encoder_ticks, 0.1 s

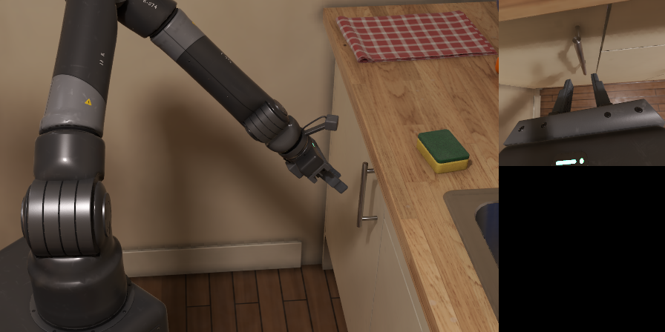R joints -43 54 -54 122 -36 -12 87, 628 -113 269, 51 -45 -74, -60 -80 7, 36. Camera -480 -830 1260, 61 53 -59, 65 -76 -1
1564,2663,1430,3436,1633,1908,3043,36

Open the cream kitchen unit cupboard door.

1555,2753,1378,3438,1702,1781,3042,36
